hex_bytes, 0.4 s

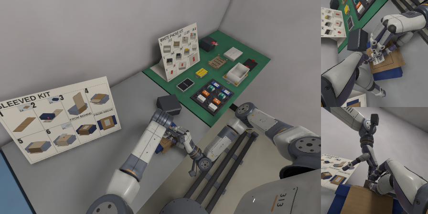R 145 691 346, -86 22 47, -9 -95 29, 13, tips 14 29 124, 20 56 126, 5 58 125, -13 55 122, -27 57 109. L 79 694 342, -31 94 -14, -50 -28 -82, 96, tips 15 12 123, 20 -103 125, 4 -107 125, -12 -107 122, -28 -103 103. Base. Camera 789, 12 80 59, 99 -15 0

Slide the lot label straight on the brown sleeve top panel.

8048207F8800800800BBE8097DE80080D7FF7F87FB80D7FF8008217FF80082280080080080080080080000080080080080C7E27FA80180B80C800800800800800800800800800
